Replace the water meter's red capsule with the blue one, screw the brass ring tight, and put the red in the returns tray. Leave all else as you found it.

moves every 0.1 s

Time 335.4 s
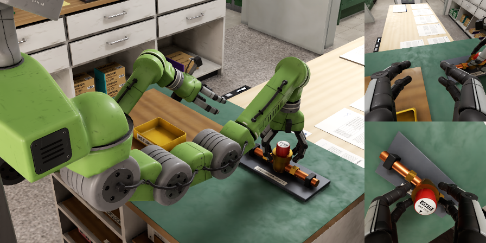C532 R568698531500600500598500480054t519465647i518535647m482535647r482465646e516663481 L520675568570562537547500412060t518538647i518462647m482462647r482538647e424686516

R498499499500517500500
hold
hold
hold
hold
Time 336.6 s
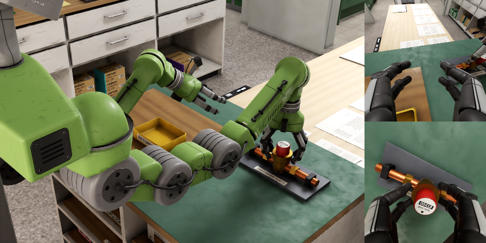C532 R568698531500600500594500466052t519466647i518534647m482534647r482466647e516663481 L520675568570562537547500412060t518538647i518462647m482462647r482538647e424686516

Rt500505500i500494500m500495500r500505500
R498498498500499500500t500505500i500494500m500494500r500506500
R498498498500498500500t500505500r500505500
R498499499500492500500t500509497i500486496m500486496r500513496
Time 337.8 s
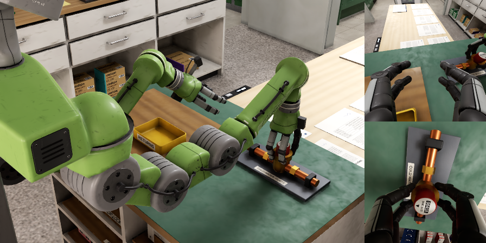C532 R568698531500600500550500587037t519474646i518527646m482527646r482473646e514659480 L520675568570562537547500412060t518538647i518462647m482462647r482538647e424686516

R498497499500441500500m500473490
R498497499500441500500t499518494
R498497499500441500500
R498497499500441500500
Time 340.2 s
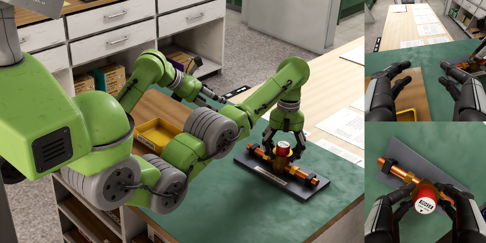C532 R568698531499600500598500479037t519474646i518527646m482527646r482473646e512645478 L520675568570562537547500412060t518538647i518462647m482462647r482538647e424686516

hold
Rt499516495i501475491m501476492r501524492
R498494499t499507498i500488497m500489497r500511497
Rt500499500i500500501m500500501r500499500
R498495499500501499500i500501500m500501500
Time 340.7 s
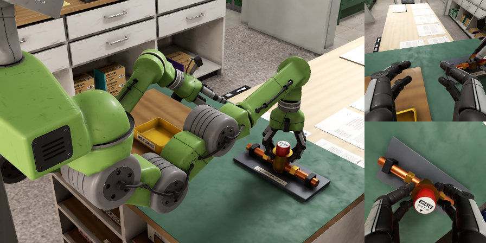C532 R568698531499600500598501479039t519473646i518528647m482528647r482472646e512644478 L520675568570562537547500412060t518538647i518462647m482462647r482538647e424686516

Rt500499500i500501500m500501500r500499500
R497499499500503500500t500499500i500502499m500501499r500499500
R498501499500509501500t500497499i500503499m500503499r500497499
R499501499500518501500t500494500i500506499m500505499r500495500
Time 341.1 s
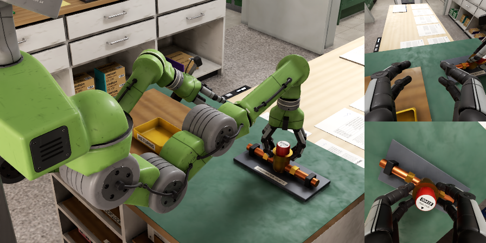C532 R568696531500600500596500472044t519471646i518530646m482531646r482470646e512644478 L519675568570562537547500412060t518538647i518462647m482462647r482538647e424686516

R498501498500535500500t499495500i500506500m500506500
R498500498499551500500i500504501m500503501
R498500499499558500500i500501500
R499499500500560500500
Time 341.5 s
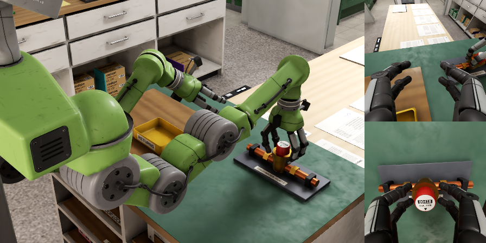C532 R568696530500600500557500418054t518466646i518536647m482535647r482466646e513649478 L519675568570562537547500412060t518538647i518462647m482462647r482538647e424686516

R498501499500560500500i500499500
R499500499500559500500r500499500
R499500499500559500500
R499499499500559500500
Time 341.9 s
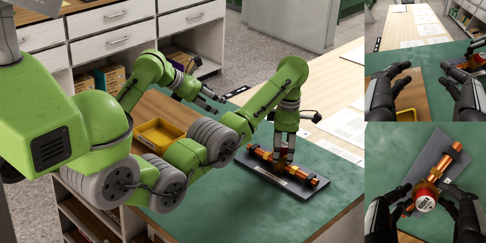C532 R568697531500600500471500404054t518466646i518535647m482535647r482465646e514654479 L520675568570562537547500412060t518538647i518462647m482462647r482538647e424686516

R498499499500559500500
R498499499500559500500
R498500499500559500500
R499499499499559500500
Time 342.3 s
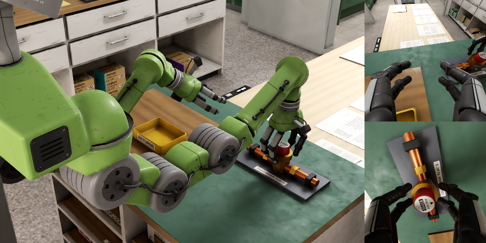C532 R568697530500600501407500463054t518466646i518535647m482535647r482465646e514659480 L519675568570562537547500412060t518538647i518462647m482462647r482538647e424686516

R499499499499560500500
R498499499500559500500
R498499499500559500500
R499499499500559500500
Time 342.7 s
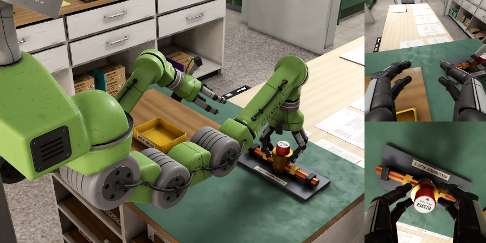C532 R568697531500600500413500549054t518466646i518535647m482535647r482465646e515661481 L520675568570562537547500412060t518538647i518462647m482462647r482538647e424686516

R499499499500559500500
R498499499500559500500
R498499498500559500500
R498499498500559500500
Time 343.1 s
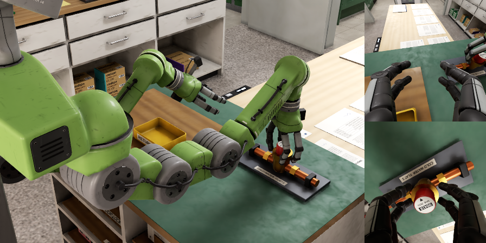C532 R568697531500600500484500599053t518466646i518535647m482535647r482465646e515663481 L520675568570562537547500412060t518538647i518462647m482462647r482538647e424686516

R498499498500560500500
R498499499500559500500
R498499499500559500500
R498499499500559499500
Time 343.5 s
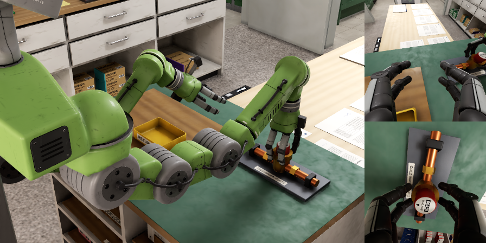C532 R568698531499600500567501574054t518466646i518535647m482535647r482465646e516662481 L520675568570562537547500412060t518538647i518462647m482462647r482538647e424686516

R498499499500559499500
R498499498500559500500
R499498498501560500500
R498499498501556500500
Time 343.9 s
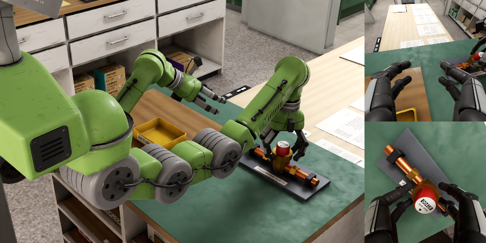C532 R568698531500600500600500493054t518466646i518535647m482535647r482465646e516663481 L519675568570562537547500412060t518538647i518462647m482462647r482538647e424686516

R498499499500534500500
R498499499500512500500
hold
hold
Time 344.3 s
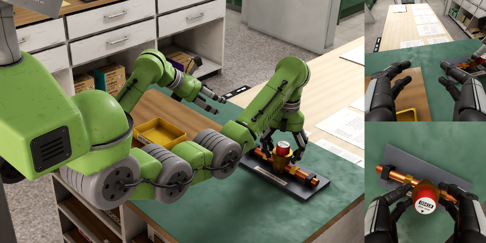C532 R568698531500600500593501463053t518466646i518535647m482535647r482465646e516663481 L520675568570562537547500412060t518538647i518462647m482462647r482538647e424686516

Rt500502500i500497500m500497499r500502500
Rt500504500i500495500m500494499r500505500
Ri500495500m500495500
R498499498500499500500t500504500i500495500m500495500r500505500
Rt500504500i500495500m500495500r500505500
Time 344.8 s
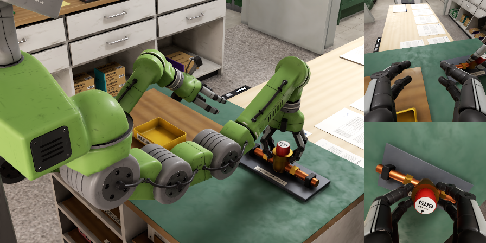C532 R568698531500600500593501464045t518470646i518530647m482530647r482470646e516663481 L520675568570562537547500412060t518538647i518462647m482462647r482538647e424686516

R498499499500497500500t500504500i500495500
R498499499500491500500t500506499i500490498m500490498r500509498
R498498499500482500500t500520494i500470489m500471490r500529490
R498498498500465499500t500531486i500455476m500455477r500545477
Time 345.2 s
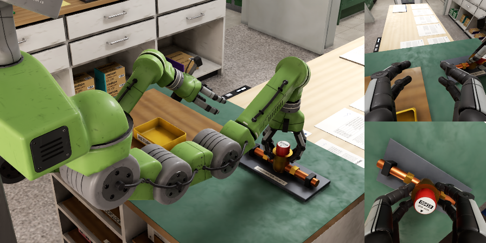C532 R568698531499600500597501478039t519473646i518528647m482527646r482472646e516662481 L520675568570562537547500412060t518538647i518462647m482462647r482538647e424686516

R498498499500449499500t500531486i500455476m500456476
R498498499500442500500t499527489i500460481m500461481r500539482
R498497499500440500500t499524491i500464484m500464484r500535485
R498497499500441500500t499522492i500466485m500467486r500533486
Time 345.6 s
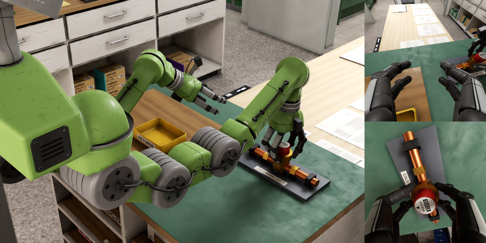C532 R568698531500600500583500556037t520474646i518526646m482526646r482474646e515661480 L520675568570562537547500412060t518538647i518462647m482462647r482538647e424686516

R497498499500441500500t499521493i500468487m500468487r500531488
R497498499500441500500t498520493i500469487m500469488r500530488
R497498499500440500500t498519493i500469488m500470488r500529489
R497498499500441500500i500470488m500471488
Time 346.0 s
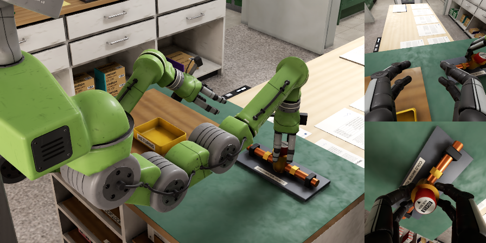C532 R568698531500600500508500600037t519474646i518527646m482526646r482474646e514657480 L520675568570562537547500412060t518538647i518462647m482462647r482538647e424686516

R498498499500440500500
R498498498500440500500
R498498498500441500500
R498498499500441500500t499520493i501469488m501470488r501530488
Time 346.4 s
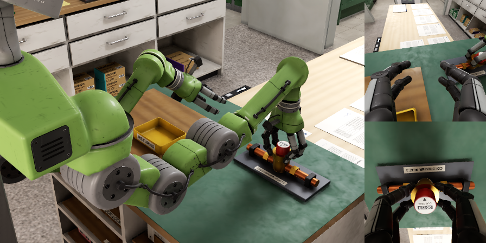C532 R568698531500600500427500568037t519473646i518527646m482526646r482473646e513654479 L520675568570562537547500412060t518538647i518462647m482462647r482538647e424686516

R498498498500441500500
R498498498500441500500
R498498499500440500500
R498497499500441500500e500494500
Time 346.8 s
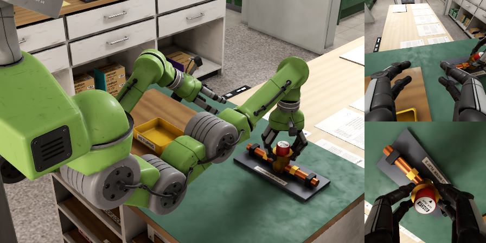C532 R568698531500600500401500485037t519473646i518527646m482526646r482473646e512649478 L520675568570562537547500412060t518538647i518462647m482462647r482538647e424686516

R498497498500441500500e500499501
R498497499500440500500e501499501
R498496499500441500500e501499501
R498495498500441500500e501498501
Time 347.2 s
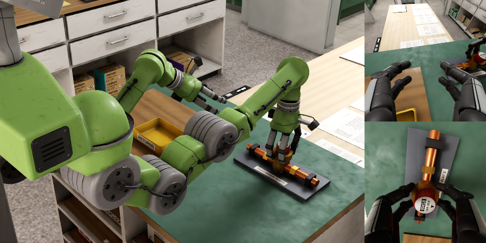C532 R568698531500600500450500414038t519473646i518527646m482526646r482473646e512649478 L520675568570562537547500412060t518538647i518462647m482462647r482538647e424686517

R498495499500440500500e501497501
R498495499500440500500e501497501
R498494499501441500500i501470488m501470488r501529489e501498502
R498494499501441500500e501497502
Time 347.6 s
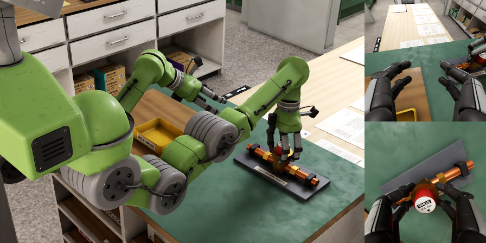C532 R568698530500600500536500407038t519473646i518527646m482526646r482473646e512649478 L520675568570562537547500412060t518538647i518462647m482462647r482538647e424686516

R498494499500442500500e502496502
R498494499500449500500i501470488m501471488r501529489
R498494499500456500500
R498495499501462499500t499519493i501470488m501471488r501529489
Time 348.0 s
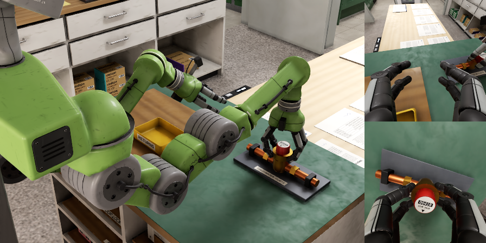C532 R568697531500600500591500459038t519473646i518527646m482526646r482473646e512646478 L520675568570562537547500412060t518538647i518462647m482462647r482538647e424686516

R497498499500477500500i501470488m501471488r501529488e500490500 Le501501501
Ri501470488m501471488r501529488
R499500499500499500500t499520493i501470488m501470488r501529489
Ri501469488m501470488r501530489
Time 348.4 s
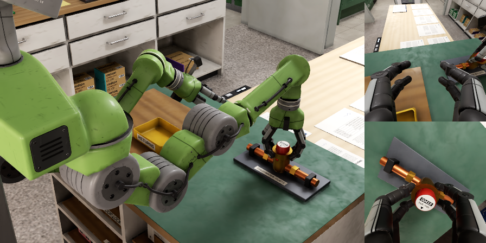C532 R568696530500600500598500479038t519473646i518527646m482526646r482473646e512644478 L520675568570562537547500412060t518538647i518462647m482462647r482538647e424687517

Ri501469487m501470488r501530488
R498498499500501500500i502469488m502470488r502530489 Le505504502
R498493499500504500500i502470488m502470488r502529489
R499486499500507500500i502470488m502470488r502529489e503496503
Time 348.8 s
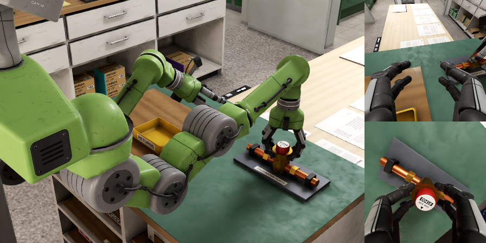C532 R568696530500600500597500476038t519473646i518527646m482526646r482473646e512644478 L519675568570562537547500412060t518538647i518462647m482462647r482538647e425688517

R499479499500509500500i502470488m502471488r502529489e503493503
R498477499500512500500i502470488m502471489r502529489e504493504 L499500499
R498474499500513500500t499519493i502471488m502472489r502529489e504489504 L503499495
R499476497500512500500i502471488m502472489r502529489 L510500490
